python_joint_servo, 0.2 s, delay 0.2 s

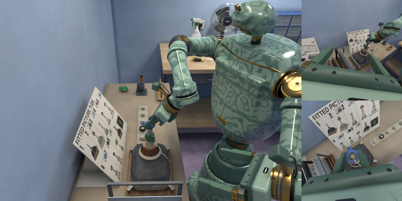R joints 115 -15 -112 63 -134 115 80, 552 36 1079, 44 -44 -78, -70 -71 0, 38. L joints 56 34 25 82 141 -141 -173, 533 393 1210, 49 -81 -31, -87 -50 -7, 110. Torso joints 338. Base. Camera 798 645 1620, -32 -77 -56, -92 38 -1
right.servo_j([2.012, -0.267, -1.950, 1.100, -2.334, 2.015, 1.404])
right.gripper.move(0.038)
left.servo_j([0.982, 0.596, 0.431, 1.435, 2.457, -2.458, -3.013])
left.gripper.move(0.110)
torso.move(0.338)
base.move(0.000, 0.000, 0.000)

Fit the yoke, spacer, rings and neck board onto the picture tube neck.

right.servo_j([1.971, -0.267, -1.964, 1.109, -2.351, 1.991, 1.441])
right.gripper.move(0.028)
